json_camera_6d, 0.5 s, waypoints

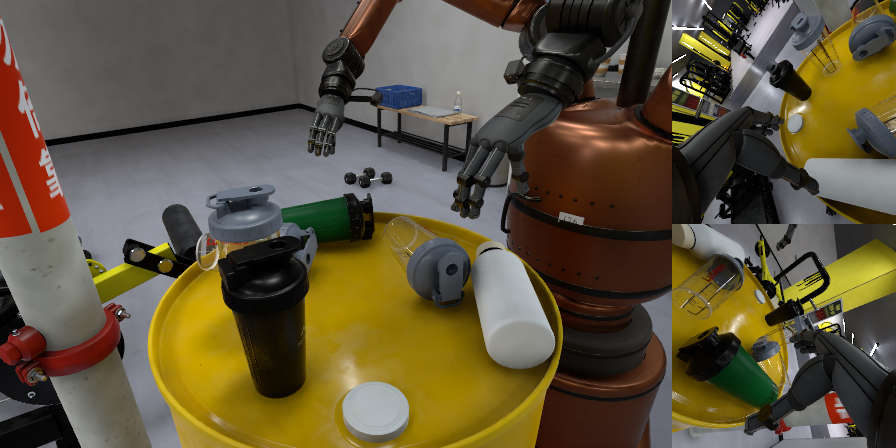R -16 -134 820, -17 96 21, -11 19 -98, 81, tips 13 -22 96, 18 101 97, 3 101 98, -11 102 95. L 183 -34 500, 6 90 43, 88 -25 40, 81, tips 13 10 103, 18 -89 104, 3 -89 105, -11 -90 102. Camera 1251, -6 -90 -43
{"right": {"position": [-0.016, -0.134, 0.820], "rotation": [0.978, 0.193, -0.075, -0.112, 0.189, -0.976], "gripper": 0.081, "thumb": [0.013, -0.022, 0.096], "index": [0.018, 0.101, 0.097], "middle": [0.003, 0.101, 0.098], "ring": [-0.011, 0.102, 0.095]}, "left": {"position": [0.183, -0.034, 0.500], "rotation": [-0.470, -0.351, 0.810, 0.881, -0.247, 0.404], "gripper": 0.081, "thumb": [0.013, 0.010, 0.103], "index": [0.018, -0.089, 0.104], "middle": [0.003, -0.089, 0.105], "ring": [-0.011, -0.090, 0.102]}}

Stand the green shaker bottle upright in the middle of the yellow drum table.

{"right": {"position": [-0.027, -0.088, 0.814], "rotation": [0.978, 0.177, 0.112, 0.084, 0.159, -0.984], "gripper": 0.081, "thumb": [0.013, -0.022, 0.096], "index": [0.018, 0.101, 0.096], "middle": [0.003, 0.102, 0.098], "ring": [-0.011, 0.102, 0.094]}, "left": {"position": [0.183, -0.034, 0.500], "rotation": [-0.471, -0.351, 0.809, 0.880, -0.247, 0.404], "gripper": 0.081, "thumb": [0.013, 0.010, 0.103], "index": [0.018, -0.089, 0.104], "middle": [0.003, -0.089, 0.105], "ring": [-0.011, -0.090, 0.102]}}
